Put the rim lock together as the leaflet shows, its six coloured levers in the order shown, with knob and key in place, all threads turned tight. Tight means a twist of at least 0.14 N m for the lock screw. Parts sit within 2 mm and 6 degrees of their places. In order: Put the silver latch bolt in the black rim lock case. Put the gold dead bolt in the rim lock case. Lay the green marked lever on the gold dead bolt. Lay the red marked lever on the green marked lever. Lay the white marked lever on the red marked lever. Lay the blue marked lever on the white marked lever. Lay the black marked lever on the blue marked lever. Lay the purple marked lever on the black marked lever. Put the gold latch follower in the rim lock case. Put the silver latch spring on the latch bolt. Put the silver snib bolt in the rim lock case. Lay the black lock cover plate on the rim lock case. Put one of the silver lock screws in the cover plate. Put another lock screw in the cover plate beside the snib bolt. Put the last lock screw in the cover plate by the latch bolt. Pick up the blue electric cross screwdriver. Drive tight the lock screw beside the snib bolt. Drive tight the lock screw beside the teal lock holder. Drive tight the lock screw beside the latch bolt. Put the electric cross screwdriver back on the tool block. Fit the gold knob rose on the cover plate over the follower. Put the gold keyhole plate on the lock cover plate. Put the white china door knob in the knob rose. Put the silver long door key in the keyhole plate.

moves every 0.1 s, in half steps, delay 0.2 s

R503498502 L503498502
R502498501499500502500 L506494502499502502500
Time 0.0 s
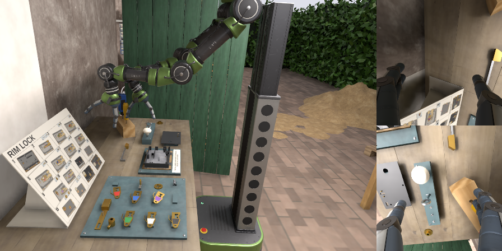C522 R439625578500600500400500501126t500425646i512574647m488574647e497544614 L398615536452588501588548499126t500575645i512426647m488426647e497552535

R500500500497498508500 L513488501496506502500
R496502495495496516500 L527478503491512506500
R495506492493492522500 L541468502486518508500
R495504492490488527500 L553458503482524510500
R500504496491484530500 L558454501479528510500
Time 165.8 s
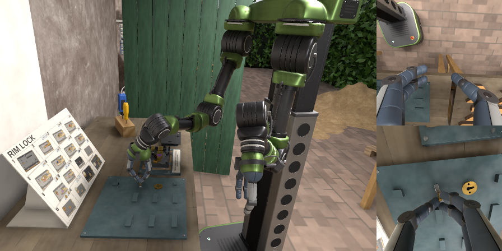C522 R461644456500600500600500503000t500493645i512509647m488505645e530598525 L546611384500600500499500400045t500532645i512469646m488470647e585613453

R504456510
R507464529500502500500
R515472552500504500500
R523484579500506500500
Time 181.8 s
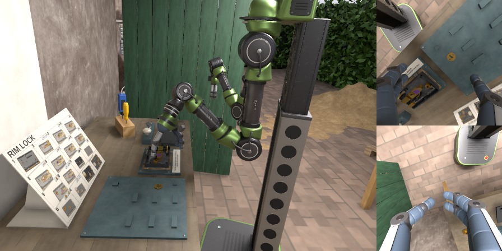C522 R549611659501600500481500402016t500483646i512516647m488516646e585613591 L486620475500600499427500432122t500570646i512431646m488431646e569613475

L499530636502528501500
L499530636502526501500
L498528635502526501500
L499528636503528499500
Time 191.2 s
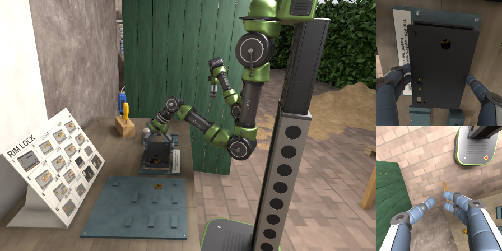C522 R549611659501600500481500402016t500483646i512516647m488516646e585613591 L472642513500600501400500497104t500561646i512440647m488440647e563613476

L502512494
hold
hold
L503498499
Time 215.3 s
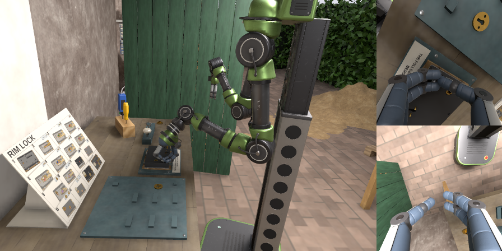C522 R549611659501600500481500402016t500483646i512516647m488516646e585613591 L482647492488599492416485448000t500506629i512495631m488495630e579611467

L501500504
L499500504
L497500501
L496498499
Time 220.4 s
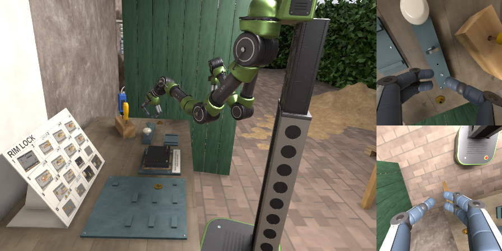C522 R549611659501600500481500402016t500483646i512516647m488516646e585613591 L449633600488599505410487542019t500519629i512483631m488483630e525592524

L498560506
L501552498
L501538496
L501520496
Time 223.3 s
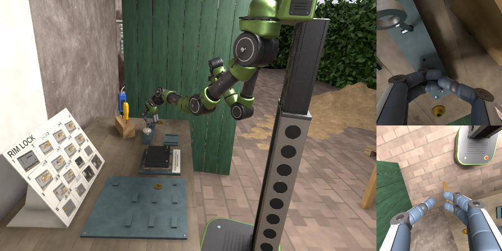C522 R549611659501600500481500402016t500483646i512516647m488516646e585613591 L447650607488599506412487546000t500506629i512495630m488495630e522587528

L501506498
hold
hold
hold
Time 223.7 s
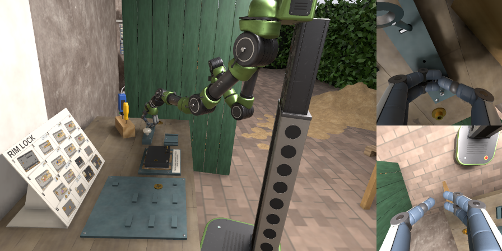C522 R549611659501600500481500402016t500483646i512516647m488516646e585613591 L447651607488599506412486546000t500506628i512495630m488495630e522587528

hold
hold
hold
hold
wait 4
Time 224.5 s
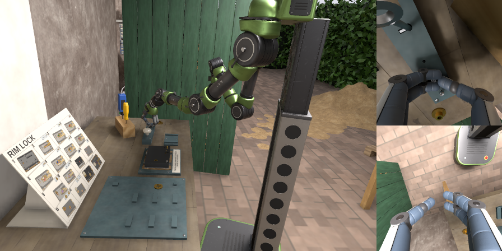C522 R549611659501600500481500402016t500483646i512516647m488516646e585613591 L447651607488599506412486546000t500506628i512495630m488495630e522587528

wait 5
L503500497
hold
L503498497
L501494496
L501492496
L501490496
L501490496
hold
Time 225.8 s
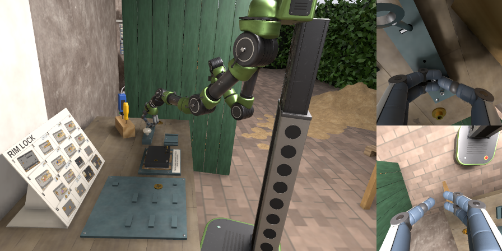C522 R549611659501600500481500402016t500483646i512516647m488516646e585613591 L447651607488599506412487546000t500506628i512495630m488495630e522587528

L501494498
hold
hold
hold
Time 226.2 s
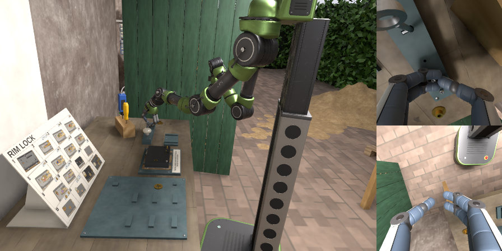C522 R549611659501600500481500402016t500483646i512516647m488516646e585613591 L447650607488599506412487546000t500506628i512495630m488495630e522587527

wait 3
L501494496
L501490496
L501484496
L503480497
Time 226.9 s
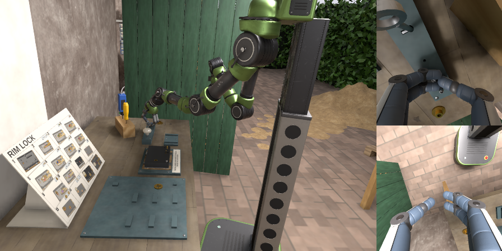C522 R549611659501600500481500402016t500483646i512516647m488516646e585613591 L447649607488599506412487546000t500506628i512495630m488495630e522587527

L503476497
L503472499
L501472498
L501472498
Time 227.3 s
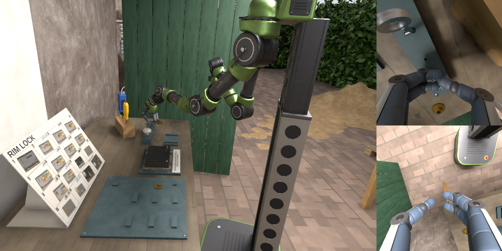C522 R549611659501600500481500402016t500483646i512516647m488516646e585613591 L447646607488599506412486546000t500506628i512495630m488495630e522588527

L501472498
L501472496
L501470498
L501472496
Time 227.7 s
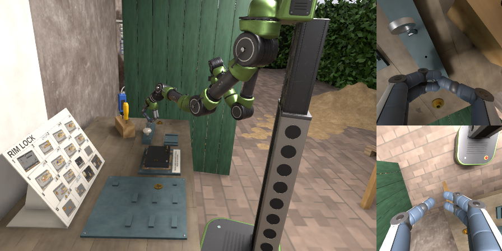C522 R549611659501600500481500402016t500483646i512516647m488516646e585613591 L447642607488599506412486546000t500506628i512495630m488495630e522588527

L501470498
L503472497
L505472489500498500500
L511476478500496500500
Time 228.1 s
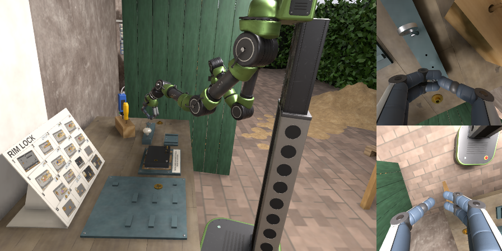C522 R549611659501600500481500402016t500483646i512516647m488516646e585613591 L447637607488599506412487546000t500506628i512495630m488495630e522588527

L519482452500490500500
L529488427500484500500
L537494402500480500500
L543496390500476500500
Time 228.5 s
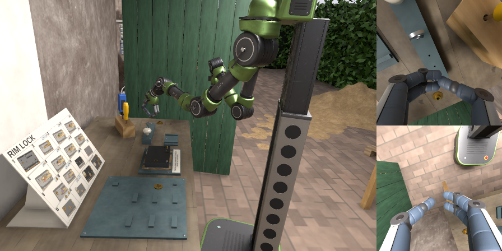C522 R549612659501600500481500402016t500483646i512516647m488516646e585613591 L449633602488599506411486543000t500506628i512495630m488495630e525593522

L545498382501476498500
L548500381499474497500
L548500381498474499500
L548500381498474499500
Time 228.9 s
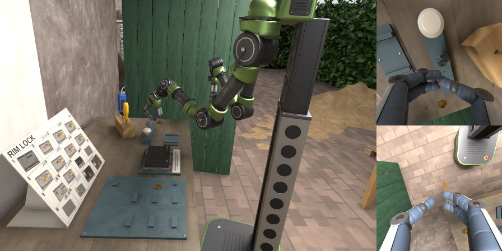C522 R549611659501600500481500402016t500483646i512516647m488516646e585613591 L456633584487599505406486530000t500506628i512495630m488495630e534603510

L548500381498474499500
L548500381498474499500
L548500381500474500500
L545500382500474500500
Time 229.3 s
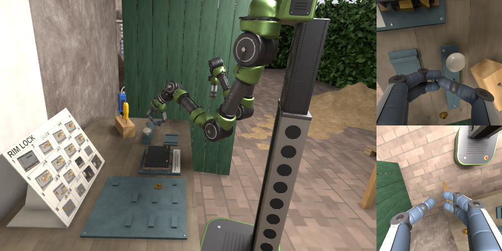C522 R549611659501600500481500402016t500483646i512516647m488516646e585613591 L464633564487599503402487515000t500506628i512495630m488495630e544609497

L544502386500476500500
L542504394498478499500
L533516414498482499500
L525528439498486499500
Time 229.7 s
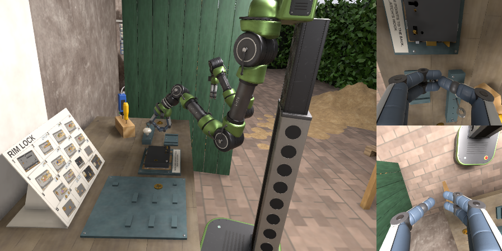C522 R549611659501600500481500402016t500483646i512516647m488516646e585613591 L471633544486599501401486501000t500506628i512495630m488495630e554612484

L515540467
L507542485
L502538494
L501528496
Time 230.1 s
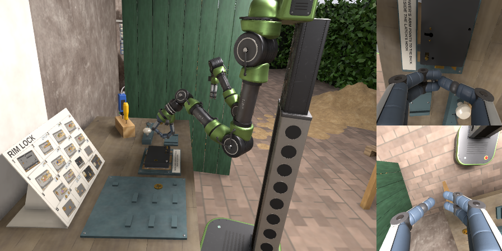C522 R549611659501600500481500402016t500483646i512516647m488516646e585613591 L475638534487599500401487493000t500506628i512495630m488495630e559613479

L503516499
hold
hold
hold
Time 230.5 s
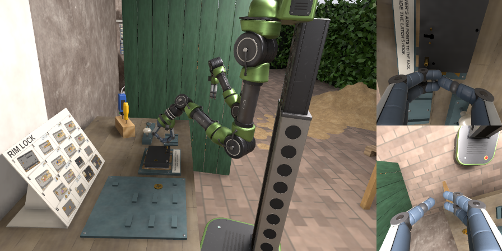C522 R549611659501600500481500402016t500483646i512516647m488516646e585613591 L475643534487599499401487493000t500506628i512495630m488495630e560613478

L501498498
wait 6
L501500496
L502500494
L502502488500502500500
L503502482
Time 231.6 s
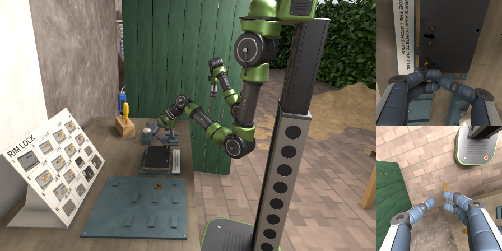C522 R549611659501600500481500402016t500483646i512516647m488516646e585613591 L475643534487599499401487493000t500506628i512495630m488495630e560613478

L505504478
L503504478500502500500
L502506480
L502506486500502500500
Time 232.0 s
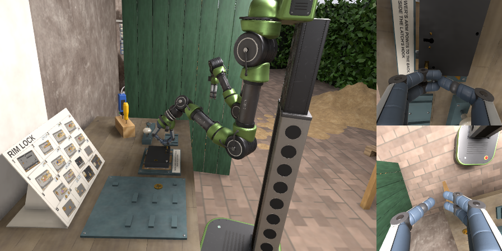C522 R549611659501600500481500402016t500483646i512516647m488516646e585613591 L476644531487599499401487494000t500506628i512495630m488495630e562613476

L502506492
L501506496
L501508496
hold
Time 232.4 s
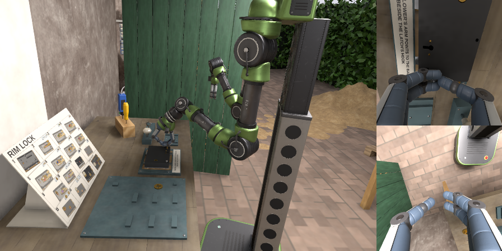C522 R549611659501600500481500402016t500483646i512516647m488516646e585613591 L476645529487599500401487495000t500506628i512495630m488495630e563613475

L503506499
hold
L503502499
hold
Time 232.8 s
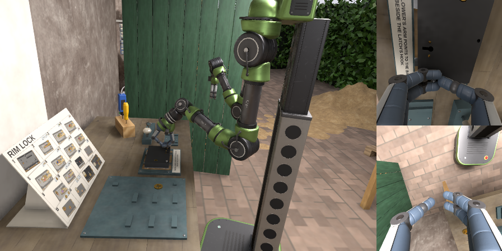C522 R549611659501600500481500402016t500483646i512516647m488516646e585613591 L476646529487599499401487495000t500506628i512495630m488495630e564613475

hold
hold
L501502498
L501504498
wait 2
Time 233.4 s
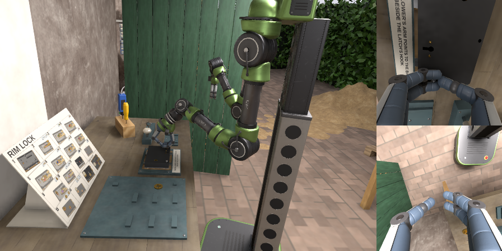C522 R549611659501600500481500402016t500483646i512516647m488516646e585613591 L476646529487599499401487495000t500506628i512495630m488495630e564613475

hold
hold
hold
L502502501
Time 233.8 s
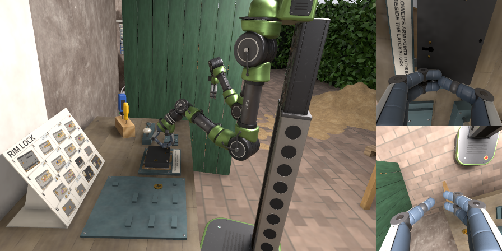C522 R549611659501600500481500402016t500483646i512516647m488516646e585613591 L476647529487599499401487495000t500506628i512495630m488495630e564613475

hold
hold
hold
hold
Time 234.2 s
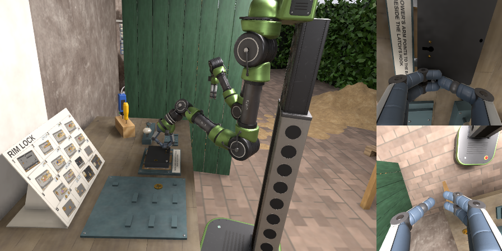C522 R549611659501600500481500402016t500483646i512516647m488516646e585613591 L476647529487599499401487495000t500506628i512495630m488495630e564613475

L501500498
L498500499
L499500497
L499500497
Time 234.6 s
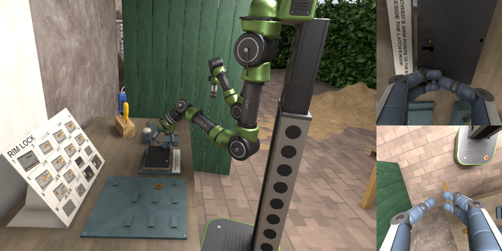C522 R549611659501600500481500402016t500483646i512516647m488516646e585613591 L476647529487599499401487495000t500506628i512495630m488495630e564613475

L502500494
hold
L506500495
L507500498
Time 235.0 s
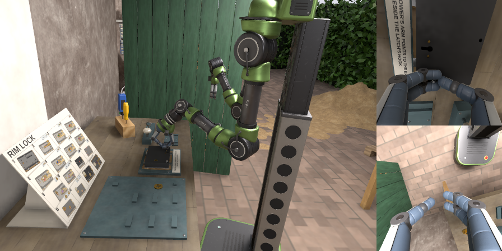C522 R549611659501600500481500402016t500483646i512516647m488516646e585613591 L475647529487599499401487495000t500506628i512495630m488495630e564613475

L506500500
L506500502
L503498503
L501500504
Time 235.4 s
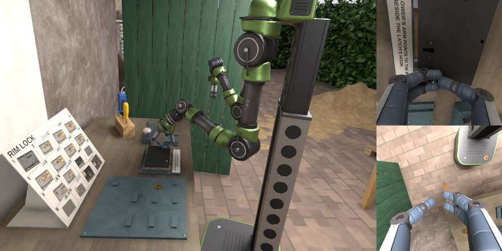C522 R549611659501600500481500402016t500483646i512516647m488516646e585613591 L476647529487599499401487495000t500506628i512495630m488495630e564613474

L497498503
L495500503
L496500499
L497500497
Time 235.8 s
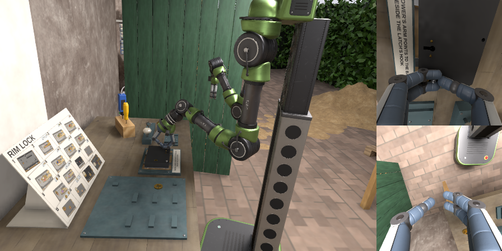C522 R549611659501600500481500402016t500483646i512516647m488516646e585613591 L476647529487599499401487495000t500506628i512495630m488495630e564613475

L497500495
L500498494
L503498497
L505498497
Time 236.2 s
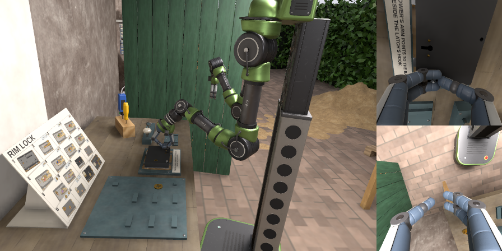C522 R549611659501600500481500402016t500483646i512516647m488516646e585613591 L475648529487599499401487495000t500506628i512495630m488495630e564613475

L504500499
hold
L503500499
L503500499
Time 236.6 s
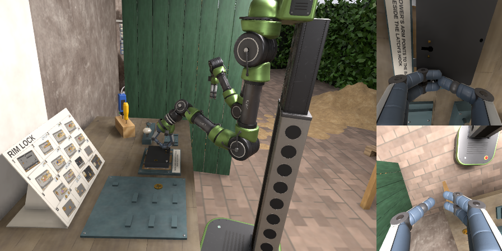C522 R549611659501600500481500402016t500483646i512516647m488516646e585613591 L475647529487599499401487495000t500506628i512495630m488495630e564613475

hold
hold
L502502501
L503504499
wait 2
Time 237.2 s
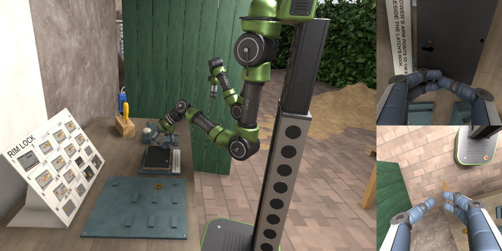C522 R549611659501600500481500402016t500483646i512516647m488516646e585613591 L476648529487599499401487495000t500506628i512495630m488495630e564613474

L500502500
hold
Li500499501
hold
hold
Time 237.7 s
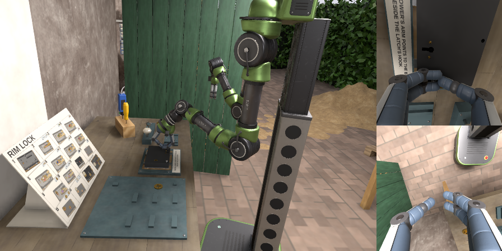C522 R549611659501600500481500402016t500483646i512516647m488516646e585613591 L476648529487599500401487495000t500506628i512496629m488495630e564613474

L502456501
L502416501
L502418501
L503452497
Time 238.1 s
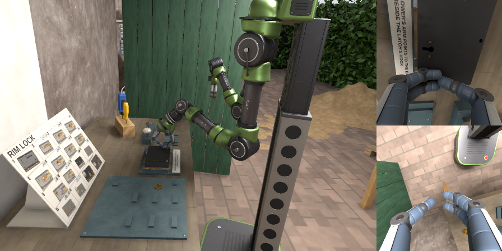C522 R549611659501600500481500402016t500483646i512516647m488516646e585613591 L476642529487599500401487495000t500506628i512495630m488495630e563613475

hold
hold
hold
hold
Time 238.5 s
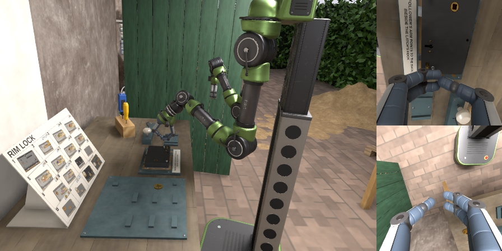C522 R549611659501600500481500402016t500483646i512516647m488516646e585613591 L476636529487599500401487495000t500506628i512495630m488495630e562613477

B500498501
B501492503
B502483507
B503473510
B503464514
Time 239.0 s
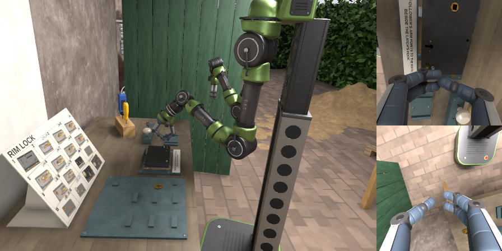C522 R548611660501600500482500402016t500483646i512516647m488516646e585613594 L476636530487599500401487494000t500506628i512495630m488495630e562613480

B504457517
B505450519
B506445521
B507441523
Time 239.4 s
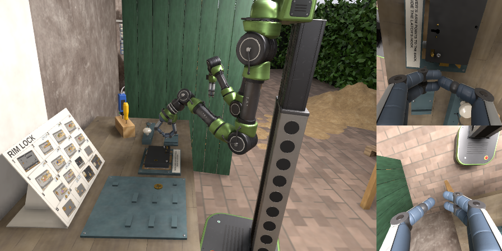C522 R545611674501600500486500401016t500483646i512516647m488516646e584613611 L479636541487599499401487490000t500506628i512495630m488495630e568613496

B507438525
B507435525
B507435525
B507436525
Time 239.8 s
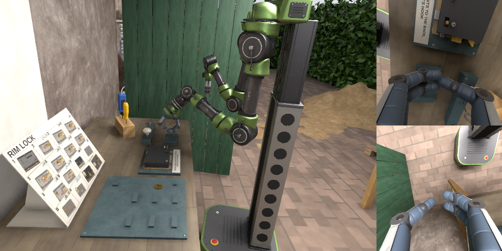C522 R538611696501600500493500400016t500483646i512516647m488516646e582613637 L481636558487599498402487483000t500506628i512495630m488495630e574613520

B507438525
B507441523
B506446521
B505452519
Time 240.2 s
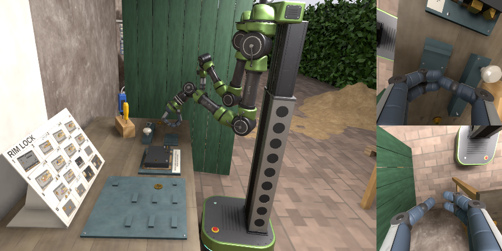C522 R529612719501600500501500400016t500483646i512516647m488516646e577613662 L483636578487599497404487476000t500506628i512495630m488495630e578613546

B504459516
B504467513
B503475510
L500500496 B501484506
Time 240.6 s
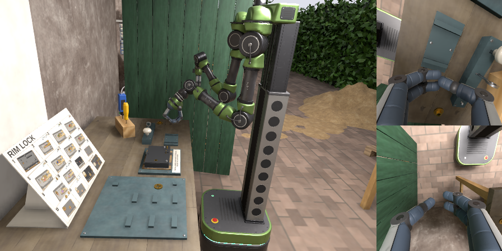C522 R522612735501600500506500400016t500483646i512516647m488516646e574613679 L483636591487599496405487471000t500506628i512495630m488495630e580613563

B500493503
hold
hold
hold
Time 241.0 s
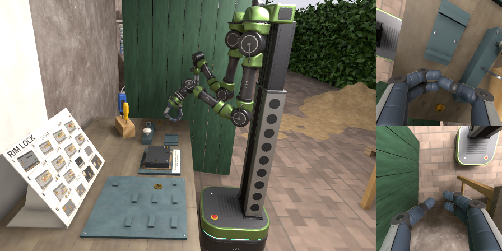C522 R520612740501600500508500400016t500483646i512516647m488516646e572613683 L483636595487599496406487469000t500506628i512495630m488495630e580613567

hold
hold
hold
hold
